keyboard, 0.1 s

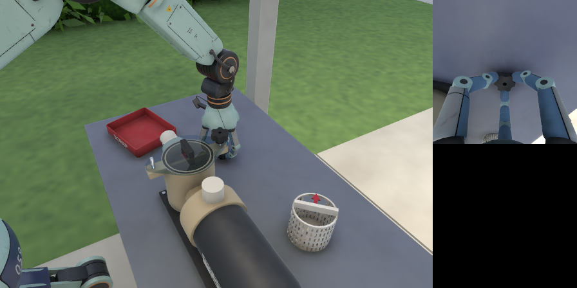R 5 559 661, 3 100 -2, 97 -3 24, 30, tips 0 -22 145, 19 12 146, -21 12 146. Base. Camera 1248, -1 63 78, 100 2 0

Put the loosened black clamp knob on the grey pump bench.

> z12 thumb 0 -6 0 index 6 3 0 middle -5 3 0
